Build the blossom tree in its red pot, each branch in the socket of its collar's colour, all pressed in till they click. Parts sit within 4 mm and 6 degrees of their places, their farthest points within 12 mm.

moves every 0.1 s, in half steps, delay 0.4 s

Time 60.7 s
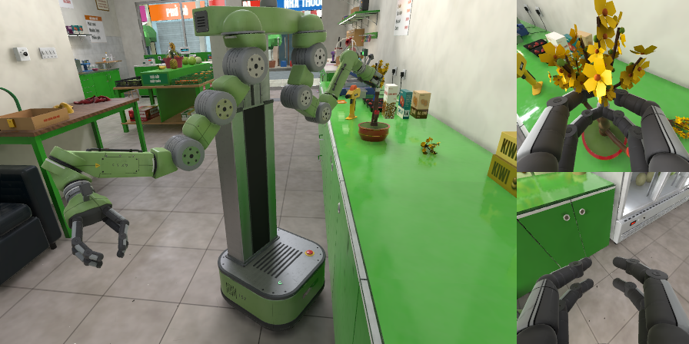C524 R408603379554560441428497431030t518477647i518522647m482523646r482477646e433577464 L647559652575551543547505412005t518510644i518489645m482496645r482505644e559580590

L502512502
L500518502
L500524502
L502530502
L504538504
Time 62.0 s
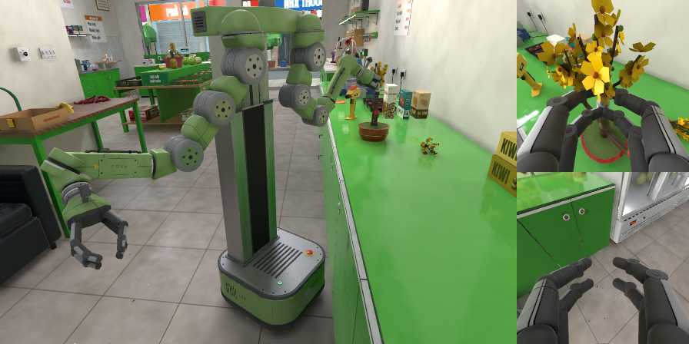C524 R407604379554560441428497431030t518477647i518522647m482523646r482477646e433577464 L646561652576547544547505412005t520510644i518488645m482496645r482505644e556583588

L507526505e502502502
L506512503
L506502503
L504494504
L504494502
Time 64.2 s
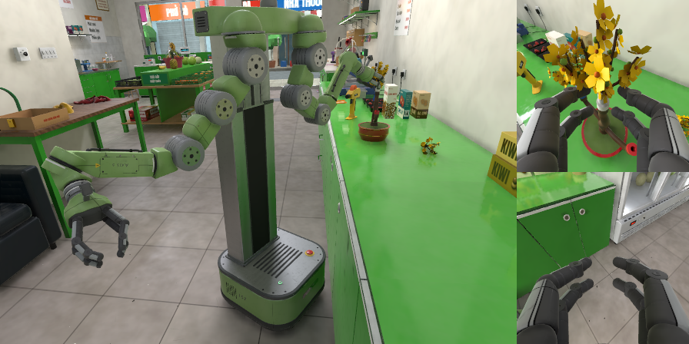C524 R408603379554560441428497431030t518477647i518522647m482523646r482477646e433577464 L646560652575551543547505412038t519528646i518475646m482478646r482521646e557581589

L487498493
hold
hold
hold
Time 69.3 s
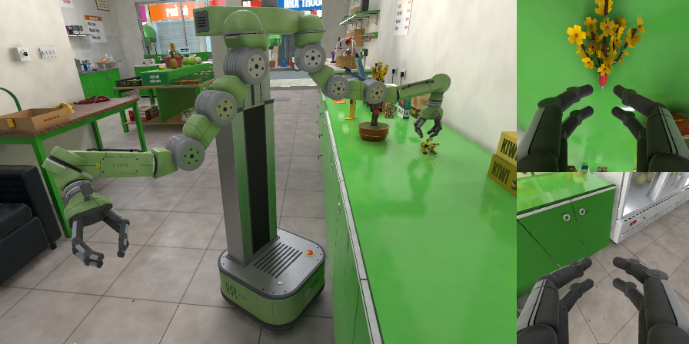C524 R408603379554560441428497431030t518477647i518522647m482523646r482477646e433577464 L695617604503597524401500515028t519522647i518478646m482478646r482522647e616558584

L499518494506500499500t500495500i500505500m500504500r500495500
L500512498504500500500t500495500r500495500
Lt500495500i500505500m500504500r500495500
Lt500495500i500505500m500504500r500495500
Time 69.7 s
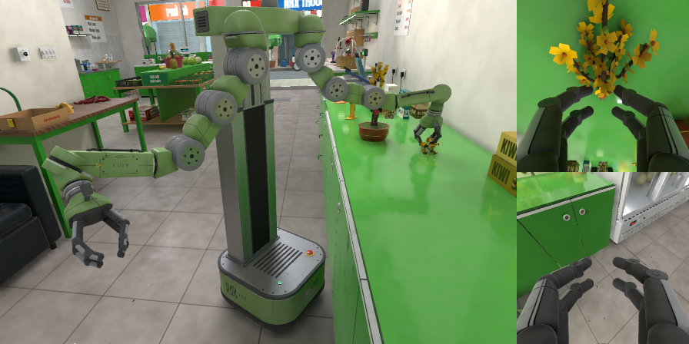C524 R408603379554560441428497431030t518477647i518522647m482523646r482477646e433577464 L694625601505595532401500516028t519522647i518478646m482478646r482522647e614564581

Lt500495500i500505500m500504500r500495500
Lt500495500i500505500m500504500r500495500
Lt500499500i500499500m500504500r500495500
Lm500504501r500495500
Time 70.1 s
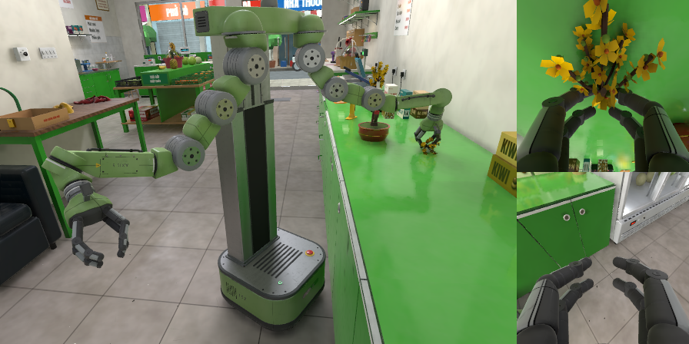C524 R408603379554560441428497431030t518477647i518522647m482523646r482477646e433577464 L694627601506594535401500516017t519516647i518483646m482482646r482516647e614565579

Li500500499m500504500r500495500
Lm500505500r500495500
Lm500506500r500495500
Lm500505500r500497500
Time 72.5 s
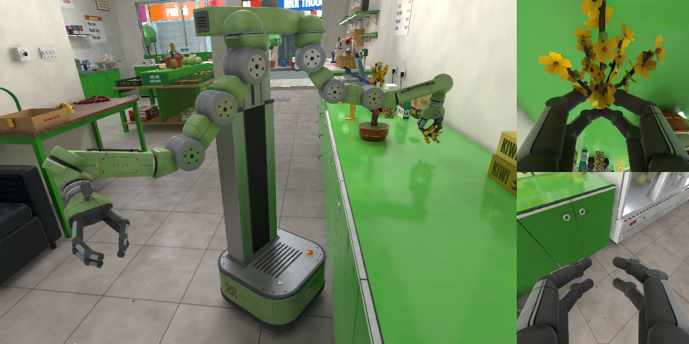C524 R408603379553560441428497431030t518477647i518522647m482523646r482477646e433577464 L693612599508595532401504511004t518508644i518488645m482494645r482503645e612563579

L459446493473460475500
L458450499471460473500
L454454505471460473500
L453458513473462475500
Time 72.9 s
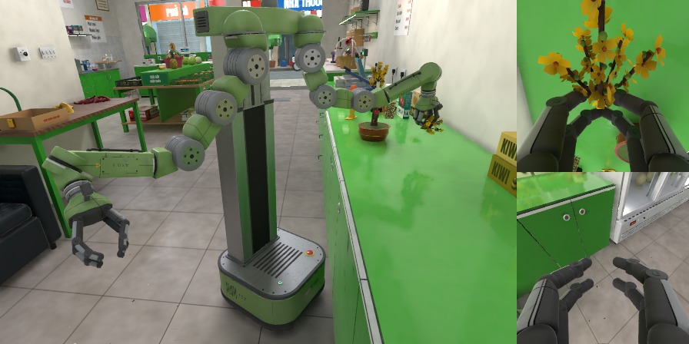C524 R408603379553560441428497431030t518477647i518522647m482523646r482477646e433577464 L686601595519596518404522484003t519508644i518488645m482494645r482503645e603567581

L454460519473462475500e439522511
Re500502500 L453464525471460475500e439526511
L451466530471460475500
L450470536473462475500
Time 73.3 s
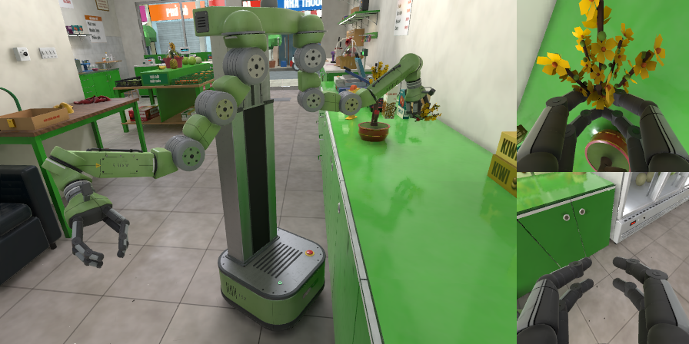C524 R408603379553560441428497431030t518477647i518522647m482523646r482477646e433577464 L676590594535593506419534451003t519507644i518488645m482494645r482503645e590570583

L450474542473462475500
L449476550473462475500
L448480554473462473500
L446482560475460473500
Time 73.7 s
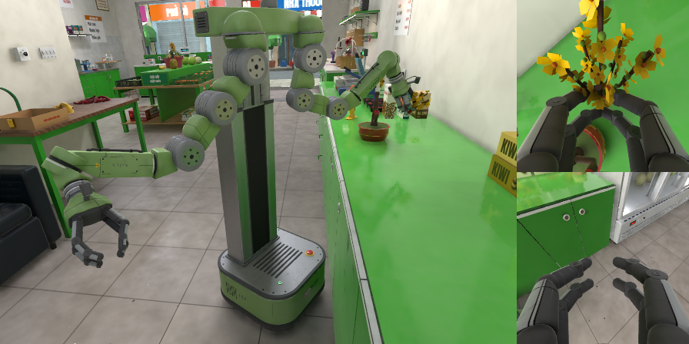C524 R408603379553560441428497431030t518477647i518522647m482523646r482477646e433578464 L666582599553585501445534424003t519507644i518488645m482494645r482503645e576575585

L447486566475460475500t500463471
L446490573473462475500
L448494574475464477500
Re500498500 L457504563480470480500e467520480
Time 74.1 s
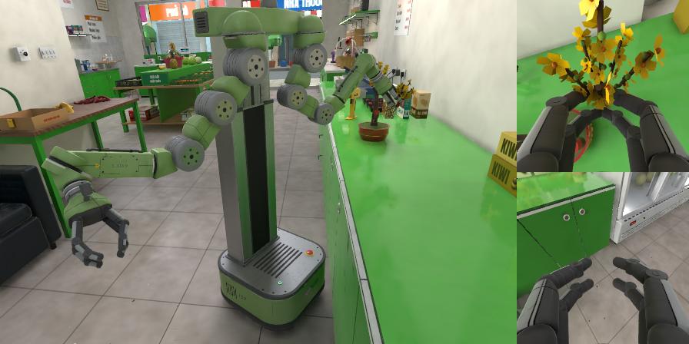C524 R408603379554560441428497431030t518477647i518522647m482523646r482477646e433578464 L656577608567574501473526408003t519507644i518488645m482494645r482503645e560580585

L467514550484476484500
L482520532491486491500t500465473i499551452m500549450r500451448
L492524515498494496500t500469479i499547461m500545459r500454457
L499520506t500473483i499542468m500541467r500459465
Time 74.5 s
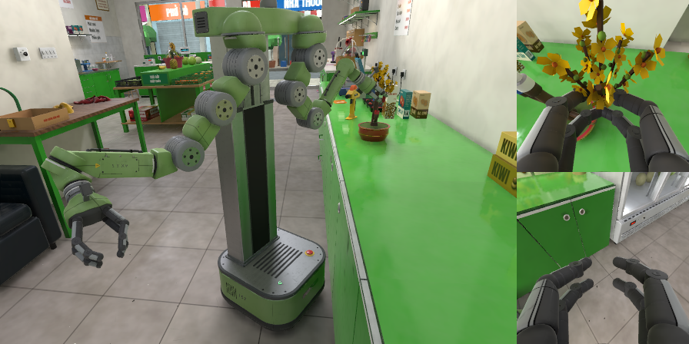C524 R408603379554560441428497431030t518477647i518522647m482523646r482477646e433578464 L644573624579561509504509401003t519507644i518488645m482494645r482503645e548583581

L502516502i499542468
Li499543468
hold
hold
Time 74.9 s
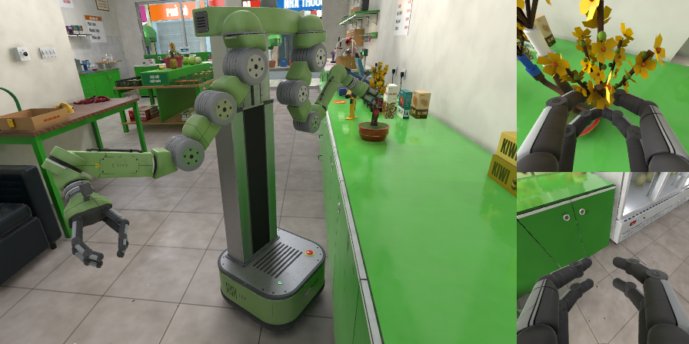C524 R408603379554560441428497431030t518477647i518522647m482523646r482477646e433577464 L639577631582555514516501401003t519508644i518488645m482494645r482503645e544586577

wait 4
L502502502
hold
hold
hold
L504502500
L504506500
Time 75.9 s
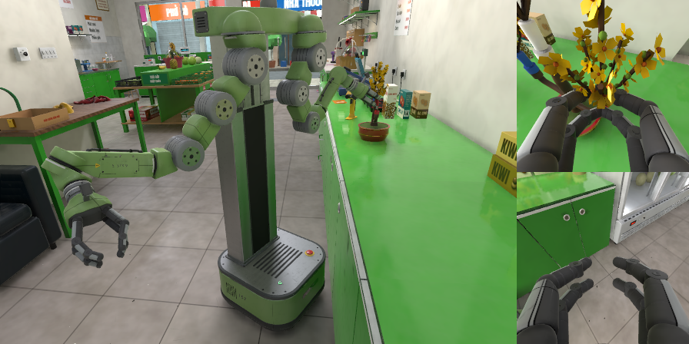C524 R408603379554560441428497431030t518477647i518522647m482523646r482477646e433577464 L639579631582555514516501401004t519508644i518488645m482494645r482503645e544587577

L504508500
L504510500
L502514500
L502516502
L502514502
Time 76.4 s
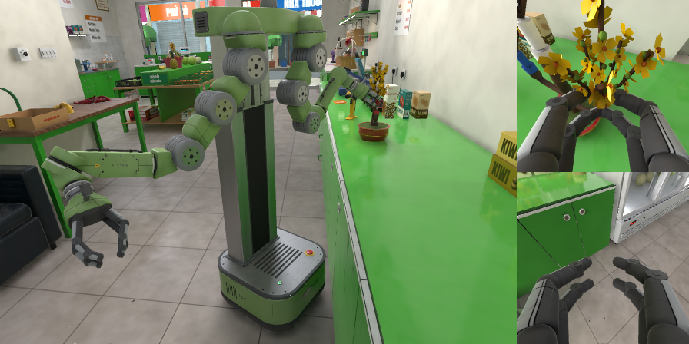C524 R408603379554560441428497431030t518477647i518522647m482523646r482477646e433577464 L640580631582555514516501401004t519508644i518488645m482494645r482503645e543587576

L500514500t499471481i499545464m500543463r500457461
L502512500500500502500t499467477i500548457m500547456r500453454
Lt500464473i500551450m500550449r500451447
Lt500468478i500548459m500546458r500454456
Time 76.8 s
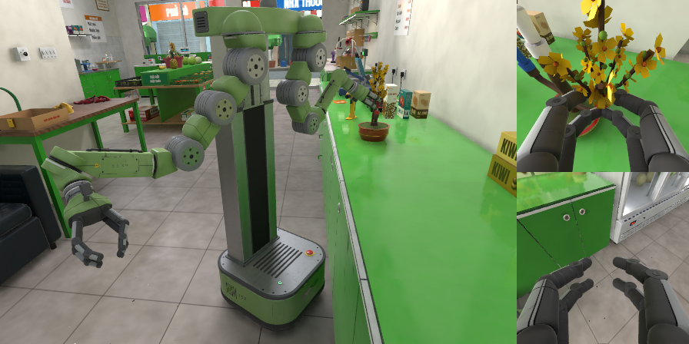C524 R408603379554560441428497431030t518477647i518522647m482523646r482477646e433577464 L640582631583555514517501401004t519508644i518488645m482494645r482503645e543588576

Lt500473484i499543467m500541467r500459465
Li499543467
L500506502i499543467
L500514502
L500522500
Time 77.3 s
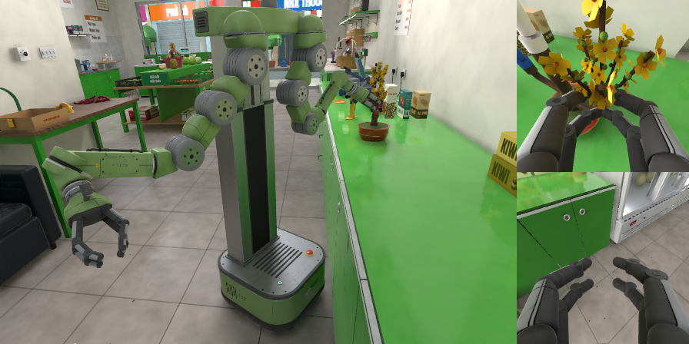C524 R408603379554560441428497431030t518477647i518522647m482523646r482477646e433577464 L640584631582555515517501401003t519508644i518488645m482494645r482503645e542588575

L502526500
L502536502t500469479i499547460m500545460r500455458
L502544502t499464472i500549457m500548453r500452451
L502550502t499461467i500552450m500551446r500450444
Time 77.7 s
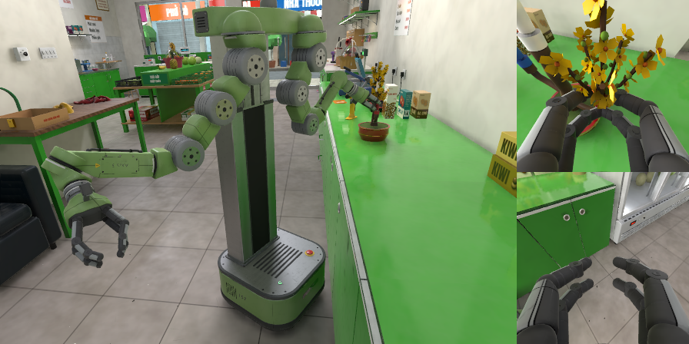C524 R408603379554560441428497431030t518477647i518522647m482523646r482477646e433577464 L640584631582555515517501401004t519508645i518488645m482494645r482503645e542588575

L504554502t499462468
L504554502
Lr500450445
hold
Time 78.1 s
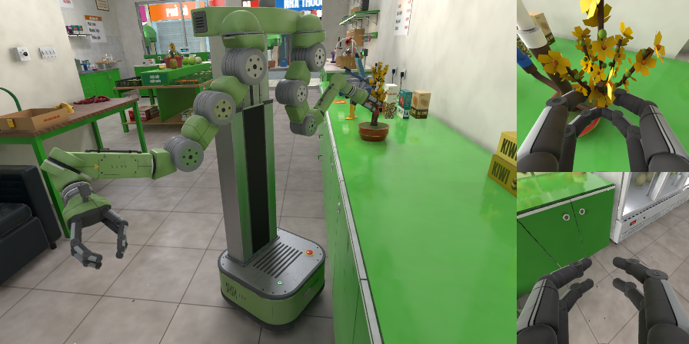C524 R407603379554560441428497431030t518477647i518522647m482523646r482477646e433577464 L640585631584553515517502401003t519507644i518488645m482494645r482503645e541589574

hold
L504546500
L504538500
L504524502
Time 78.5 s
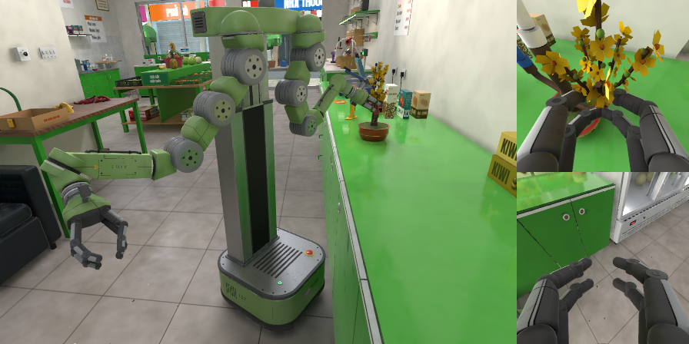C524 R407604379554560441428497431030t518477647i518522647m482523646r482477646e433578464 L640586631584552516517503401003t520507644i518488644m482494644r482503644e541589574

L502510500
L502502500
L502496500
L500494500
Lt500464471i500550454m500549450r500451449
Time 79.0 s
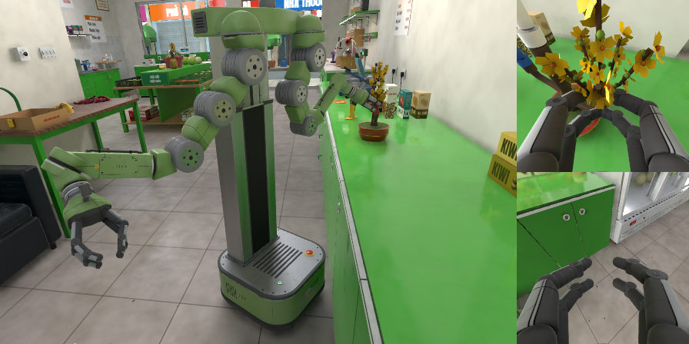C524 R407603379554560441428497431030t518477647i518522647m482523646r482477646e433578464 L640585631583554515517503401002t519507644i518488644m482494644r482503644e541589574

R500500500 L500496500
Lt500462469i500552451m500550447r500450445
Lt500469478i500544466m500543463r500457462
Lt500489494i500518492m500518491r500482490
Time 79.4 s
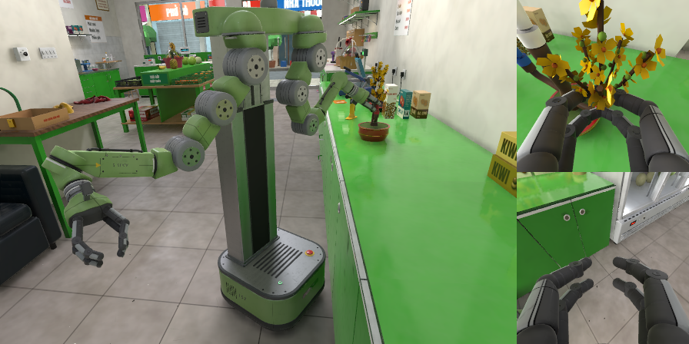C524 R408603379554560441428496431030t518477647i518522647m482523646r482477646e433578464 L640585631582556515517502401002t519507644i518488644m482494644r482503644e542588575

L500498500t500501500i500500501m500500501r500500501
L500500500t500501500i500499500m500499500r500501500
Lt500501500i500499500r500501500
Lt500501499i500499499m500499499r500501499
Lt500506500i500496500m500494500r500506500
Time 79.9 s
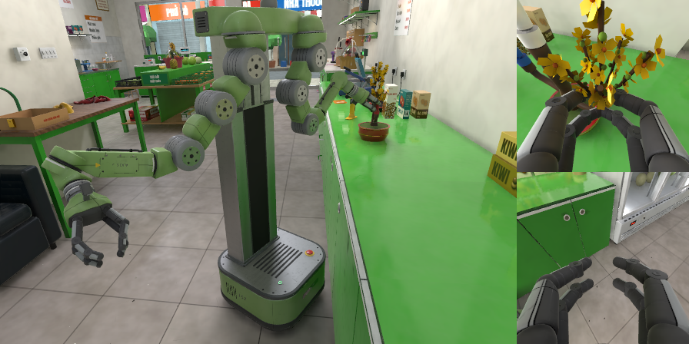C524 R408603379554560441428497431030t518477647i518522647m482523646r482477646e433577464 L640585631582556515517501401005t519508644i518487645m482494645r482503645e542588575

Lt500514501i500489500m500487501r500516501
Lt500516501i500487500m500487501r500516501
L496502502t500509501i500488500
L490500501t500501501i500497501
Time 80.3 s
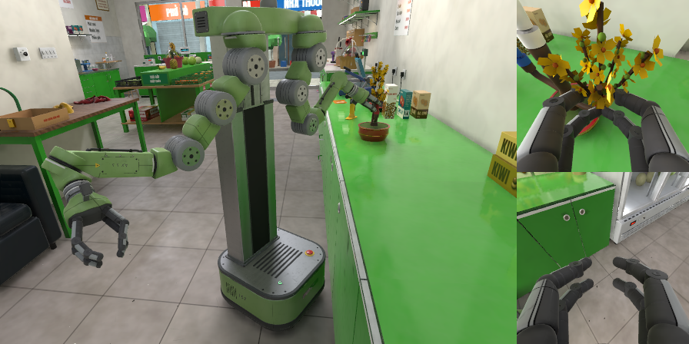C524 R408603379554560441428497431030t518477647i518522647m482523646r482477646e433577464 L640585631582555514517501401011t519511644i518484646m482491645r482506645e542588575

L482496498i500503501
L472494497i500506501m500499501
L464492498r500501500
L458492503m500499500
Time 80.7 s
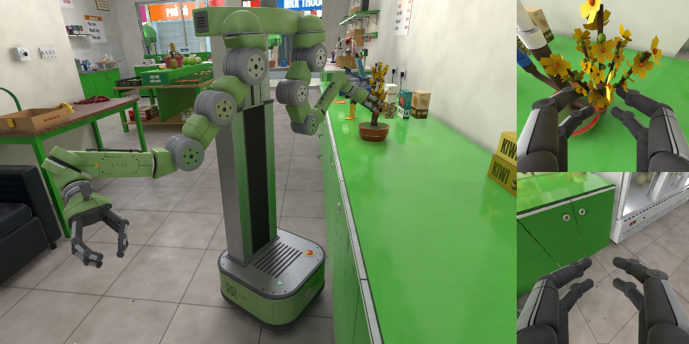C524 R408603379554560441428497431030t518477647i518522647m482523646r482477646e433577464 L639585631582555515517501401038t519526646i518471646m482478646r482522646e541588574

L449494516500496502500
L443496531501492506500
L439498545499484510500e509494489
L434500554500476514500e512494497
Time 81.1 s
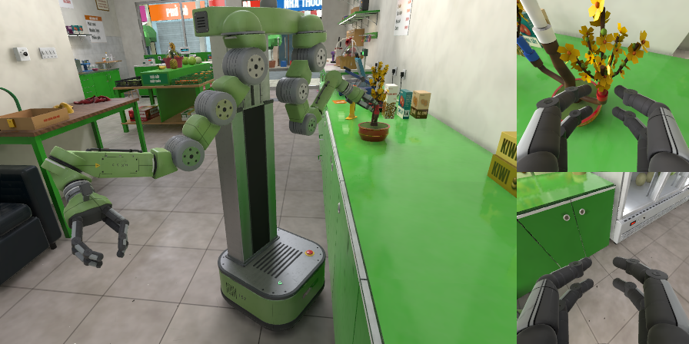C524 R408603379554560441428497431030t518477647i518522647m482523646r482477646e433577464 L634583630582555515517501401032t519524646i518476647m482477647r482523646e539587571

L436500556500468518500e508494501
L440500553500462522500
L447500548499458526500
L455500543499458526500
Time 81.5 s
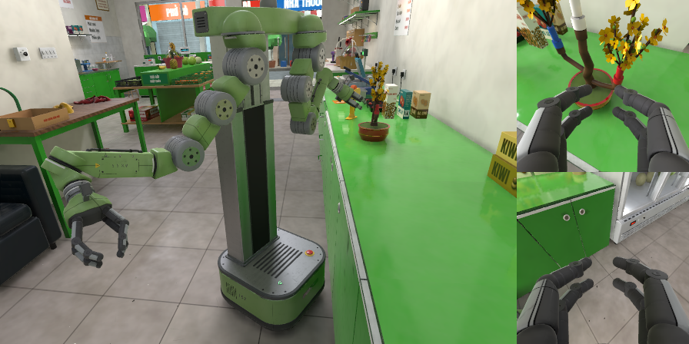C524 R408603379554560441428497431030t518477647i518522647m482523646r482477646e433577464 L619582637578559522525502403031t519524646i518477647m482476646r482523646e539586567

L464498536500460522500
L471500529502464520500
L482500520502474514500
L491500511501486508500
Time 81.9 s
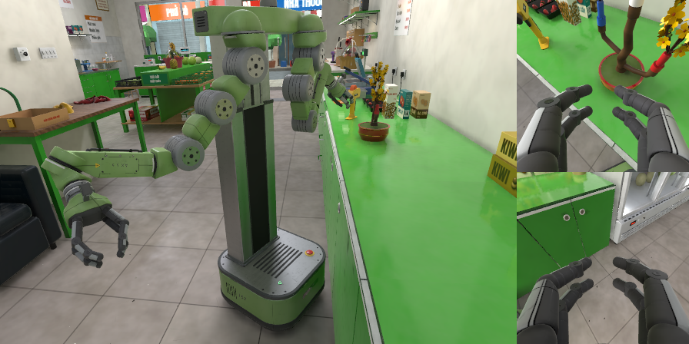C524 R408603379554560441428497431030t518477647i518522647m482523646r482477646e433577464 L605582649558571540550508414031t519524646i518477647m482476646r482523646e540584568

L497500506501494506500
hold
hold
hold
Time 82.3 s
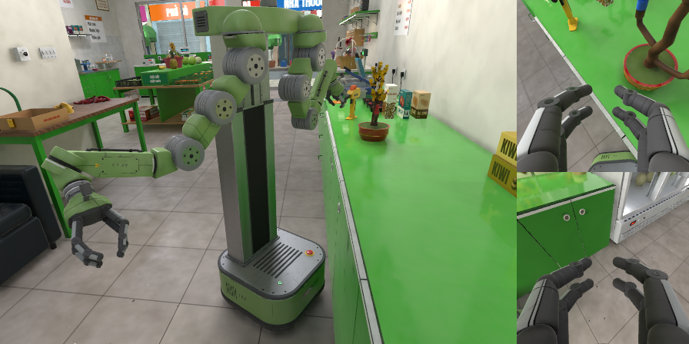C524 R408603379554560441428497431030t518477647i518522647m482523646r482477646e433577464 L599582654539576552567516427031t519524646i518477647m482476646r482523646e541582572

hold
hold
hold
hold
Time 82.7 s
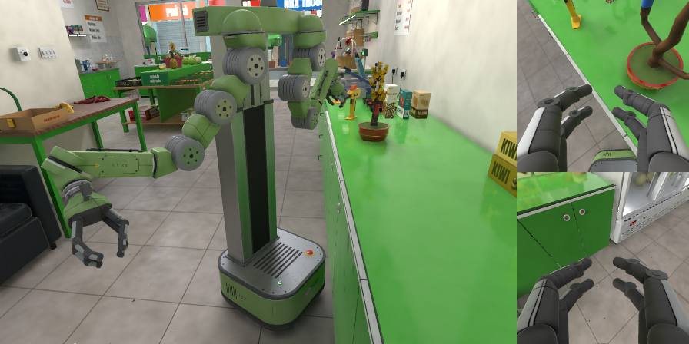C524 R408603379554560441428497431030t518477647i518522647m482523646r482477646e433577464 L598582655536577552567517428031t519524646i518477647m482476646r482523646e541581573

hold
hold
hold
hold
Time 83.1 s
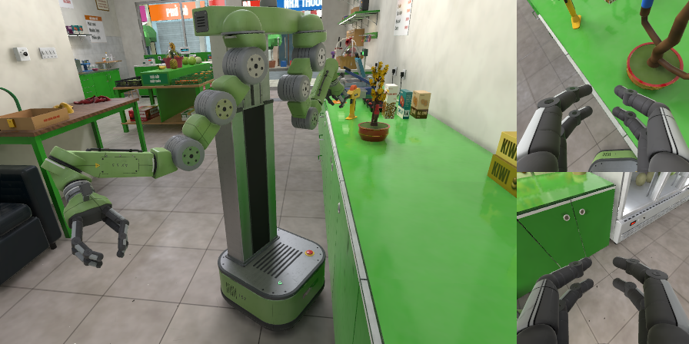C524 R408603379554560441428497431030t518477647i518522647m482523646r482477646e433577464 L599582655536577553567517428031t519524646i518477647m482476646r482523646e541581573

hold
hold
hold
hold
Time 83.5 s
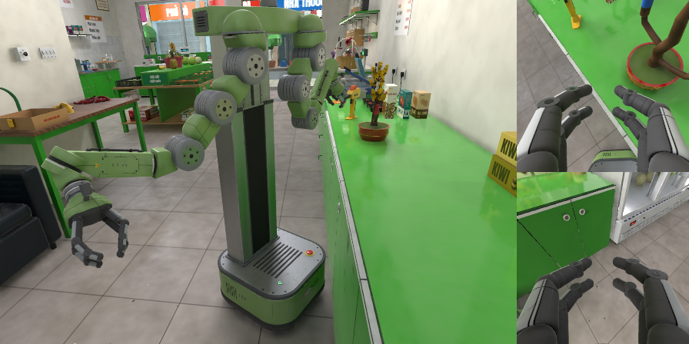C524 R408603379554560441428497431030t518477647i518522647m482523646r482477646e433577464 L599582655536577553567517428031t519524646i518477647m482476646r482523646e541581573

done
